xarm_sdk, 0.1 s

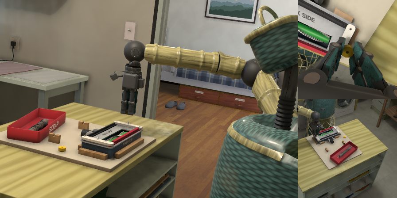R 786 -114 129, 0 0 -100, 58 -82 0, 21. Camera -546 1063 575, 70 -68 -22, -67 -73 11
arm.set_servo_cartesian([786.1, -113.7, 129.4, -179.8, -0.2, 35.3])
arm.set_gripper_position(161)

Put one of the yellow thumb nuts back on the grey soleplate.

arm.set_servo_cartesian([765.9, -117.3, 123.2, -179.4, 0.2, 35.2])
arm.set_gripper_position(0)
